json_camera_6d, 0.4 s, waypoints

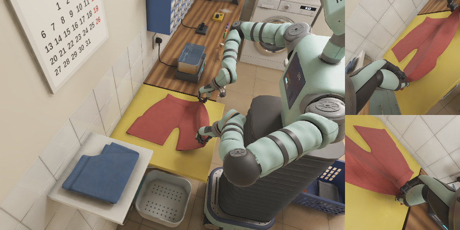R 164 -73 1227, 3 68 73, -94 -22 25, 1, tips 15 36 104, 18 50 105, 7 50 105. L 139 114 1008, 4 68 73, 94 22 -25, 0, tips 13 -37 104, 17 -49 105, 4 -48 105. Base. Camera 1810, 4 -66 -75
{"right": {"position": [0.164, -0.073, 1.227], "rotation": [-0.331, 0.699, -0.634, -0.943, -0.220, 0.250], "gripper": 0.001, "thumb": [0.015, 0.036, 0.104], "index": [0.018, 0.050, 0.105], "middle": [0.007, 0.050, 0.105]}, "left": {"position": [0.139, 0.114, 1.008], "rotation": [0.330, -0.701, 0.633, 0.943, 0.218, -0.250], "gripper": 0.000, "thumb": [0.013, -0.037, 0.104], "index": [0.017, -0.049, 0.105], "middle": [0.004, -0.048, 0.105]}, "base": [0.000, 0.000, 0.000]}

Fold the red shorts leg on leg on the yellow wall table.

{"right": {"position": [0.171, -0.084, 1.213], "rotation": [-0.331, 0.702, -0.631, -0.940, -0.184, 0.288], "gripper": 0.000, "thumb": [0.018, 0.073, 0.079], "index": [0.017, 0.025, 0.091], "middle": [0.004, 0.036, 0.098]}, "left": {"position": [0.137, 0.090, 0.984], "rotation": [0.328, -0.700, 0.635, 0.941, 0.182, -0.287], "gripper": 0.000, "thumb": [0.018, -0.073, 0.080], "index": [0.017, -0.025, 0.092], "middle": [0.004, -0.035, 0.098]}, "base": [0.000, 0.000, 0.000]}
